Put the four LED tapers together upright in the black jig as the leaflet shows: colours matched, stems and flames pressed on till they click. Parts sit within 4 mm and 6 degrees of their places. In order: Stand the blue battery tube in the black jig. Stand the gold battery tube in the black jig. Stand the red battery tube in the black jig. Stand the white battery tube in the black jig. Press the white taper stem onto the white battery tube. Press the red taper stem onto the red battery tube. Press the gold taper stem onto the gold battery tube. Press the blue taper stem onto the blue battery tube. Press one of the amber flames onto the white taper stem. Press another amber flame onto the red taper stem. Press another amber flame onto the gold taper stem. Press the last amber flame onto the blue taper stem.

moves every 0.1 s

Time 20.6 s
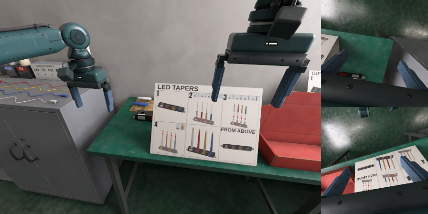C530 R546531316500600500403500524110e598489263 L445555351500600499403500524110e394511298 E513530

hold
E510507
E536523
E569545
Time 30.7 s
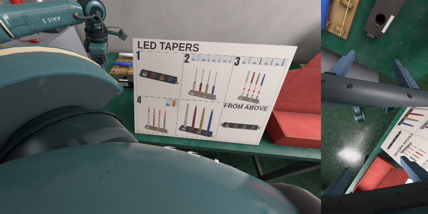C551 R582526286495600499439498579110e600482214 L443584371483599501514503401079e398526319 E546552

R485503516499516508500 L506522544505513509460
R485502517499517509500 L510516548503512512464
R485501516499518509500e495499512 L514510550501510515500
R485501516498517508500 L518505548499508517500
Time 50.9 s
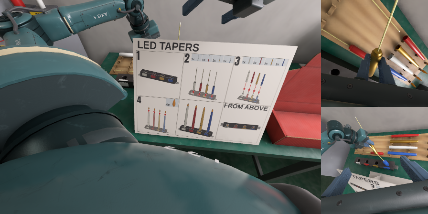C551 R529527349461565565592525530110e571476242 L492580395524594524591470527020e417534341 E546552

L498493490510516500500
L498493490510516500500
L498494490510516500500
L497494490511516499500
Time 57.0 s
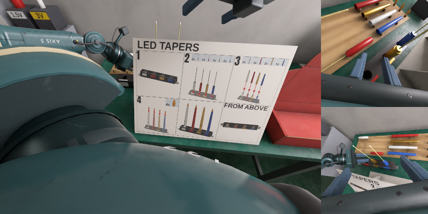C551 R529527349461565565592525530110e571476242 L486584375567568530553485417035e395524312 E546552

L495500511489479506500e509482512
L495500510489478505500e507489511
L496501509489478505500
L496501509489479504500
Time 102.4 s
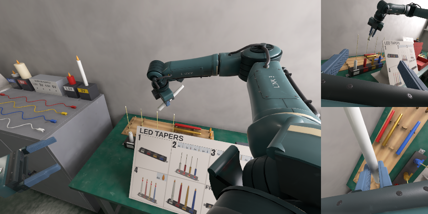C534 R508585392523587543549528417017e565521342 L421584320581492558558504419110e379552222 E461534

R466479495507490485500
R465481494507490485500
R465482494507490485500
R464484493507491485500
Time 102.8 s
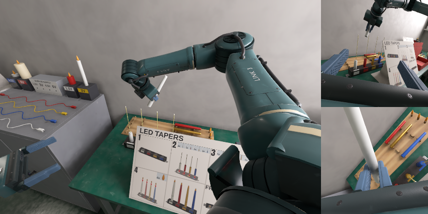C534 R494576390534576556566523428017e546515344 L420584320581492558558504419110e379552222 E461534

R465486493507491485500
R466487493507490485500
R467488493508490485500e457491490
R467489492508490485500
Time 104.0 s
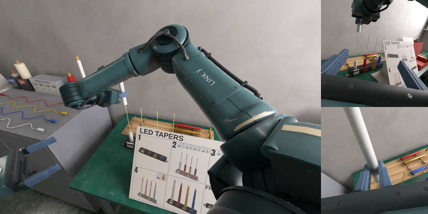C534 R463567381542542581589500454017e508512335 L420584320581492558558504419110e379552222 E461534

R500500500
R500501500
R501504500
R501509501
R501516501
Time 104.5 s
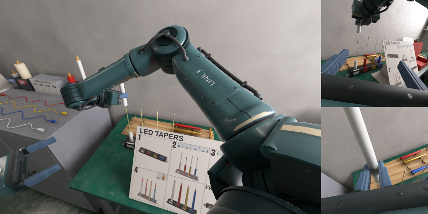C534 R463568381542542581589500454017e508513336 L420584320581492558558504419110e379552222 E461534

R501523500
R501530500
R500536500
R499541500
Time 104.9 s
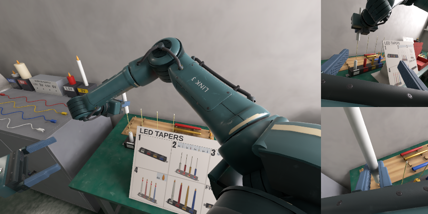C534 R463580381542542581589500454017e506520337 L420584320581492558558504419110e379552222 E461534

R499544500
R500545500
R500544500
R500539500
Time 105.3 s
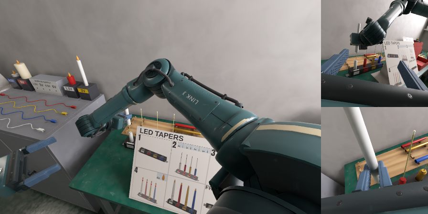C534 R463596381542542580589500454017e502532337 L421584320581492558558504419110e379552222 E461534

R500532500e496527499 Le500499500
R500522500e499522500
R500513500
R500505500
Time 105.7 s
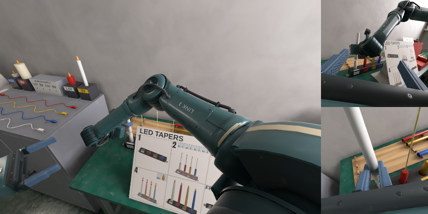C534 R463609381542542581589500454017e501541336 L420584320581492558558504419110e379552222 E461534

R500502500
hold
hold
R500502500
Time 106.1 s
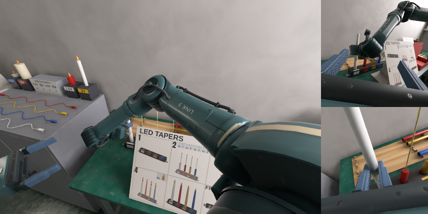C534 R463610381542542581589500454017e501542336 L420584320581492558558504419110e379552222 E461534

R500505500
R500508500
R500508500
R499508500499500500500
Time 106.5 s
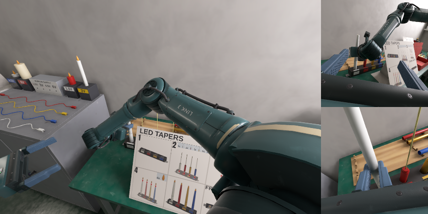C534 R463612381542542581589500454017e500543336 L421584320581492558558504419110e379552222 E461534

R499508499498500500500
R500511499498500501500
R500514499497500501500
R500516500
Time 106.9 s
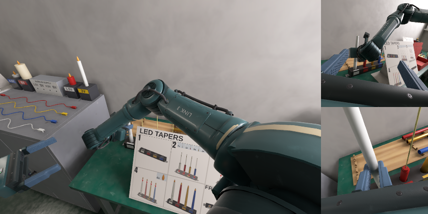C534 R463613382542542580589500454017e500545336 L420584320581492558558504419110e379552223 E461534

R500517500
hold
R500517500496499502500
R500513500497499502500
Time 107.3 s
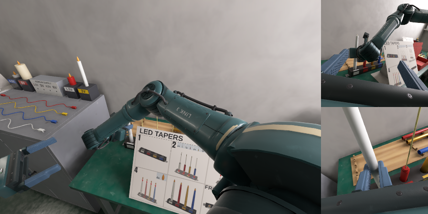C534 R462613382543542580588500453017e499545336 L420584320581492558558504419110e379552223 E461534

R501509500498499501500
R500504500
R501499500499499500500
R500496500
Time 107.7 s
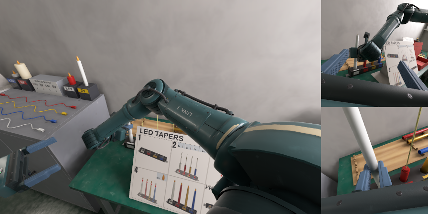C534 R463613381542542581589499454017e500544336 L421584320581492558558504419110e379552222 E461534

R500494500
hold
hold
hold
R500501500
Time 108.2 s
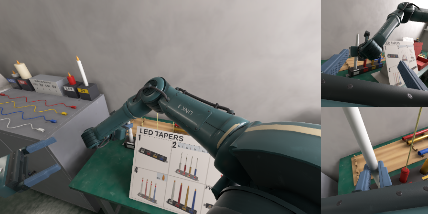C534 R463611381542542581589499454017e501543336 L420584320581492558558504419110e379552222 E461534

R500503500
R500504500
R500504500500500500517
R500503500
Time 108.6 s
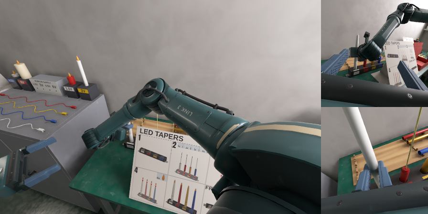C534 R463612381542542581589499454017e500544336 L420584320581492558558504419110e379552222 E461534

hold
hold
hold
hold
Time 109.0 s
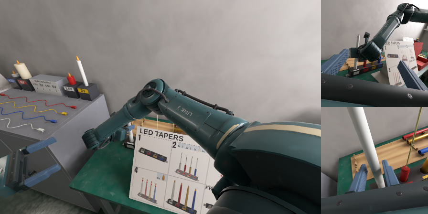C534 R463613381542542581589499454034e500544336 L420584320581492558558504419110e379552222 E461534

hold
hold
hold
hold
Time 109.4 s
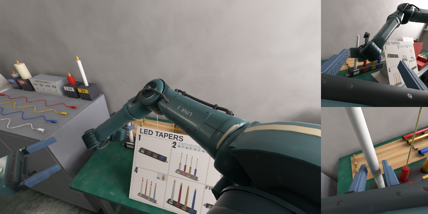C534 R463613381542542581589499454034e500544336 L420584320581492558558504419110e379552222 E461534

hold
hold
hold
hold
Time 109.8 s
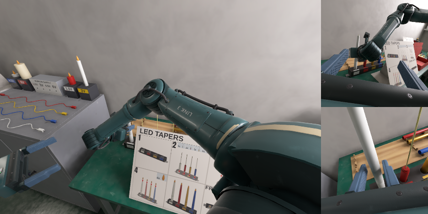C534 R463613381542542581589499454034e500544336 L421584320581492558558504419110e379552222 E461534

hold
hold
hold
hold
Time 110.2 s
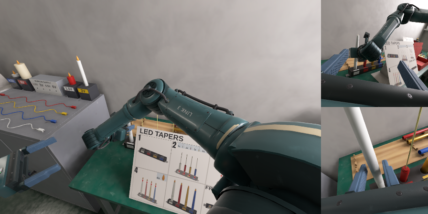C534 R463613381542542581589499454034e500544336 L421584320581492558558504419110e379552222 E461534

hold
hold
R498499495
R495497490500500500494
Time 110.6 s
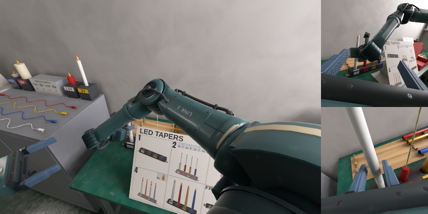C534 R463613381542542581589499454034e500544336 L420584320581492558558504419110e379552222 E461534

R493496486
R493495485
R495491486499501501500
R498484487497501503500
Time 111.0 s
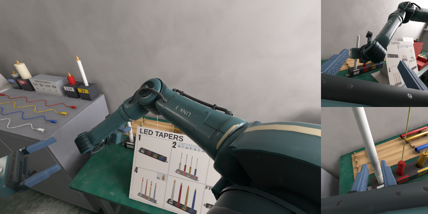C534 R460610375542543580589499454028e498543334 L421584320581492558558504419110e380552222 E461534

R503475486494502506500
R508467485491503509500
R511464487489505511500e529466514
R514465490487506512500
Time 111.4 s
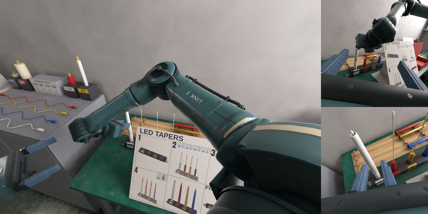C534 R462598369539556573587505450028e507531339 L420584320581492558558504419110e379552222 E461534

R517468494487506512500
R520471498488506513500
R522474502489507514500
R524477505490507514500
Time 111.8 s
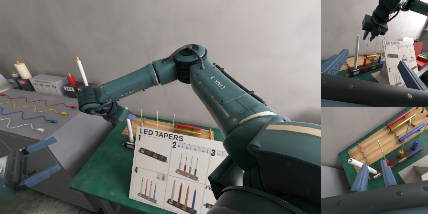C534 R470585368532575558580511441028e525522344 L420584320581492558558504419110e379552222 E461534

R527481508491507515500
R529485512491507515500
R531490516491507515500
R532495519492508515500
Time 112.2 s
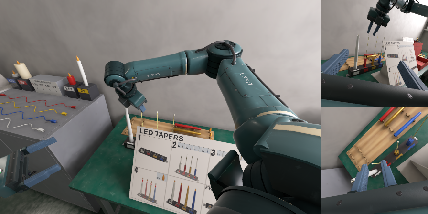C534 R482579372519587545570520432028e547522346 L420584320581492558558504419110e379552222 E461534

R534502521493509515500
R535506523493509514500
R536512525493510514500
R535516526494511514500e540512488
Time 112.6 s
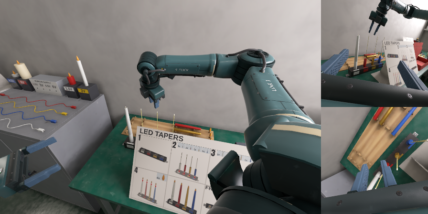C534 R497581382505594534555526421028e567527343 L420584320581492558558504419110e379552222 E461534

R535521526495511514500
R533524525495512513500
R533529524496513513500
R531531523497513513500
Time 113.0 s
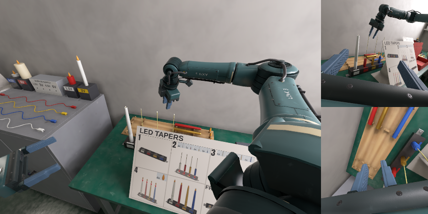C534 R511591392491596527535529411028e580533338 L420584320581492558558504419110e379552222 E461534

R530533522497513513500
R528534520497514512500
R527536518498514512500
R525536516498514512500
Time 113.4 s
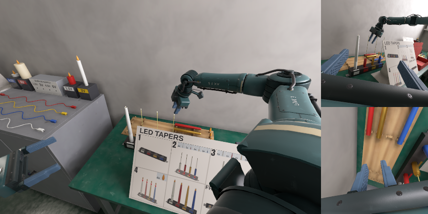C534 R523605400479594527511529405028e587538333 L420584320581492558558504419110e379552222 E461534

R525537513498514512500
R526537512498514512500
R528538510498514511500
R530538509498513510500
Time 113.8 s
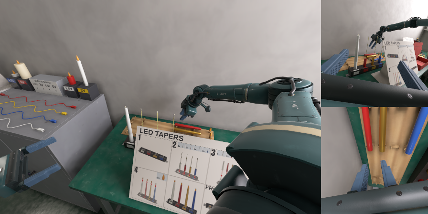C534 R535621405469590529486526404028e590542331 L420584320581492558558504419110e379552222 E461534

R531534507499510507500
R529526505500507504500
R522516503500503502500
R515509502
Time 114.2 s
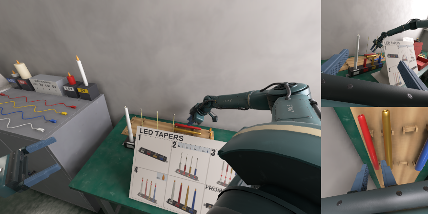C534 R545632407466588532474524406028e591544330 L420584320581492558558504419110e379552222 E461534

R507503501
R502501500500500500500
R500500500
hold
hold
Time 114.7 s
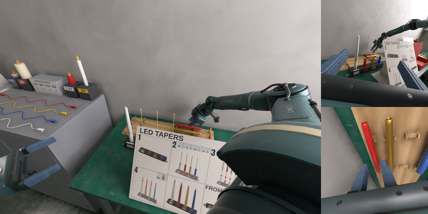C534 R548633408465588532474524406028e591545330 L420584320581492558558504419110e379552222 E461534

R500503501
R500507501
R500514503
R500519505499500500500
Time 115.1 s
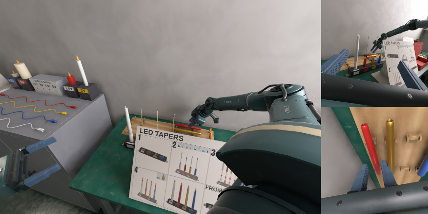C534 R548636408465588532474524406028e589546332 L420584320581492558558504419110e379552222 E461534

R501522505
R502521505
R501516503
R500509502
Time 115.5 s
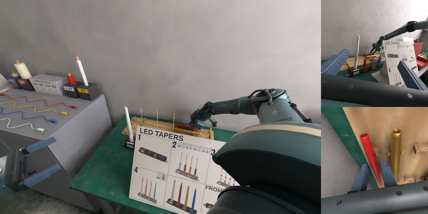C534 R549645410465589531474523406028e584551334 L421584320581492558558504419110e379552222 E461534

R500504501
hold
hold
R500500500500500500472
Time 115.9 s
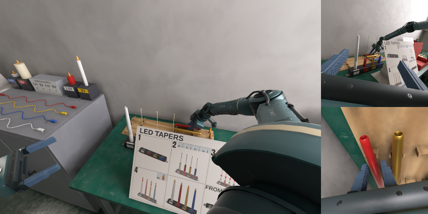C534 R549646410466589531474523406028e583552335 L420584320581492558558504419110e379552222 E461534

hold
hold
hold
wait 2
R500495500
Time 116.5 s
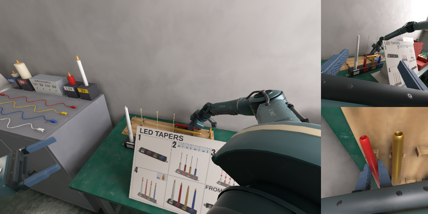C534 R549646410466589531474523406017e583552335 L420584320581492558558504419110e379552222 E461534

R500489500
R500482499501500499500
R498479498501498498500e508485497
R494478495502494496500
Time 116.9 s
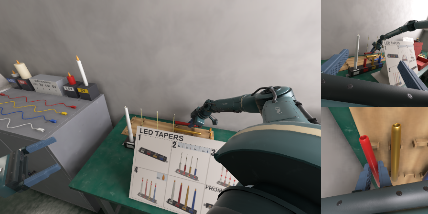C534 R549639410467589532476524406017e586548333 L420584320581492558558504419110e379552222 E461534

R490479493503490494500
R488481491504487492500
R486481490504485491500
R486482490505485491500
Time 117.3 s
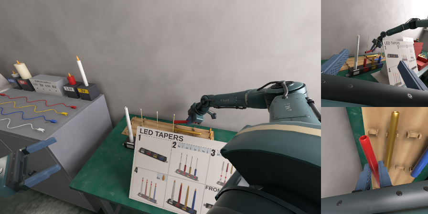C534 R544631407471591531495531405017e589543332 L420585320581492558558504419110e379552222 E461534

R487483491505484491500
R488485491505483492500
R488486492505483492500
R488485492506483493500
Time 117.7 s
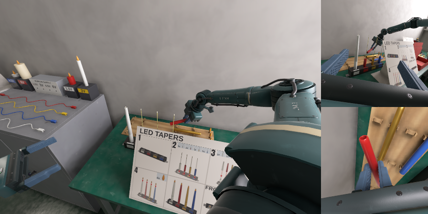C534 R538624403475592531522537410017e591542330 L421584320581492558558504419110e379552222 E461534

R488485493506483493500
R488485493506484493500
R487485493507483494500
R486484493507483495500
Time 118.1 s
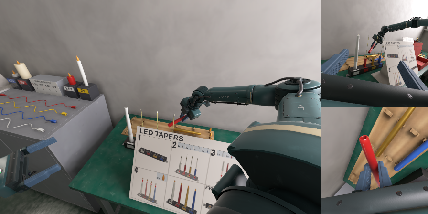C534 R533618400476591533547541422017e593541329 L421585320581492558558504419110e380552222 E461534

R487484492507483495500
R487483493507483495500
R487483494507483495500
R486483494508483496500
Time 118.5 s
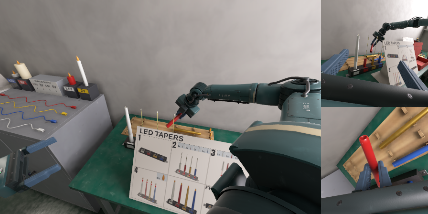C534 R527611397474589536567544440017e594540328 L420584320581492558558504419110e379552222 E461534

R486483493508483496500
R487482494508483497500
R487482494508483497500
R487483494508483497500
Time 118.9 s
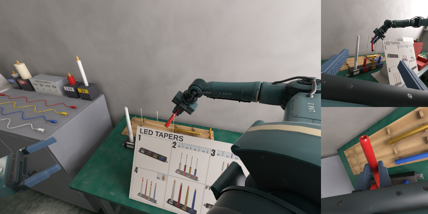C534 R522603395469587539582545465017e596539326 L420584320581492558558504419110e379552222 E461534

R486483495508482497500
R487483495507482498500
R487483495507483499500
R487482495508483499500
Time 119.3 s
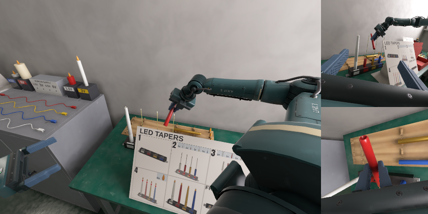C534 R516596393462583539589545492017e597539325 L420584320581492558558504419110e379552222 E461534

R487483495508483499500
R487483496508482499500
R488484496508482500500
R488484495508483500500
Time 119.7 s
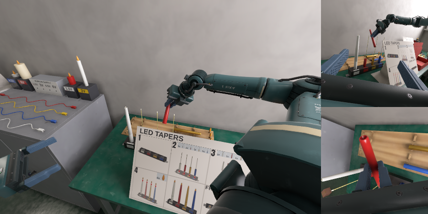C534 R511589391452579538588543520017e597539325 L420585320581492558558504419110e379552222 E461534

R488484495508483500500
R488484495509482500500
R488484496509482501500
R488484496508483501500
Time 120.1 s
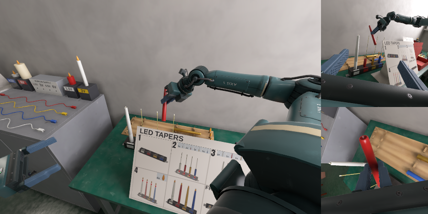C534 R506582389443575534579539547017e597538325 L420584320581492558558504419110e379552222 E461534

R488485496508483501500
R489486496508483502500
R489486496508483502500
R489486495508482503500
